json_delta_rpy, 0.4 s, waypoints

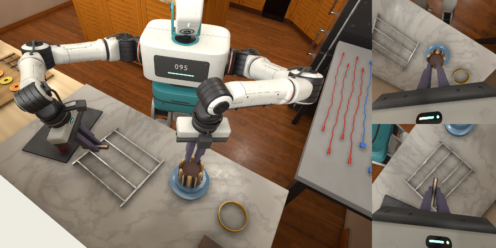R 449 -239 983, -14 27 -95, 99 13 -11, 14. L 473 92 1050, 0 -11 -99, -26 96 -10, 17. Base. Camera 812 98 1618, -63 -6 -77, -15 99 5

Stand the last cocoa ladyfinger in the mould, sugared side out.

{"right": {"position": {"x": -8.6, "y": 41.2, "z": 14.3}, "rotation": {"roll": -3.1, "pitch": 13.6, "yaw": -44.8}, "grip": 0.08}, "left": {"position": {"x": -14.5, "y": -26.9, "z": 16.8}, "rotation": {"roll": -2.9, "pitch": 7.0, "yaw": 37.8}}, "base": {"forward": -0.1, "left": 0.0, "turn_left": 0.0}}
